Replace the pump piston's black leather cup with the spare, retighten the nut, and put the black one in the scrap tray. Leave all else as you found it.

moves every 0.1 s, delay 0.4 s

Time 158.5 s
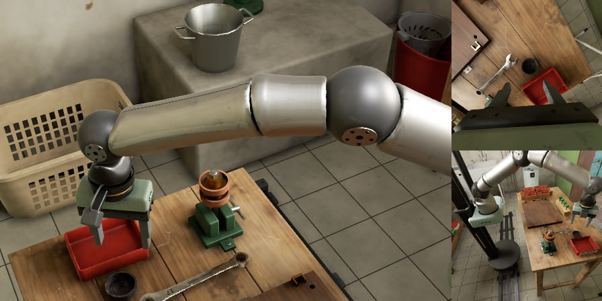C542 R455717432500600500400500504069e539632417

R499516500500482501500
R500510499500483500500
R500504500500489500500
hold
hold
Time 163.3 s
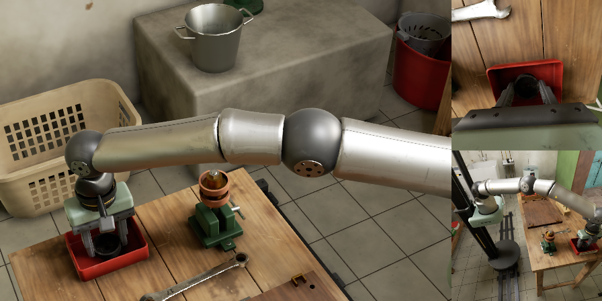C542 R443739451500600500409500458051e530659434

hold
hold
hold
R501497500
R501491500
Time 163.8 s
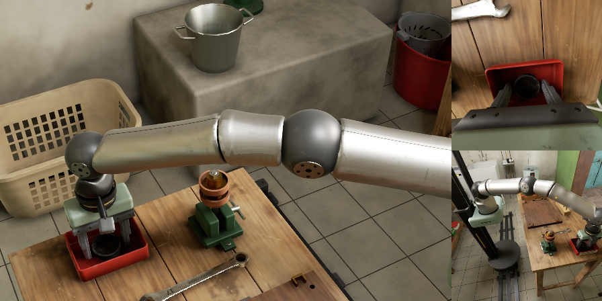C542 R443739451500600500409500458063e530659434

R500483500
R499476500
R500468500500500500540
R502460500500500500540
R506455500500500500540
R508453499500500500517
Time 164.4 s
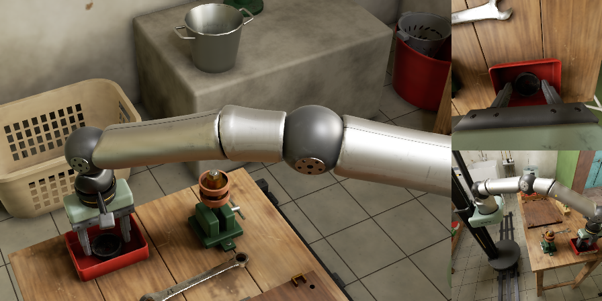C542 R444734451500600500409500458063e530655433

R512453498
R515454498
R517457498
R517462497
R515470497
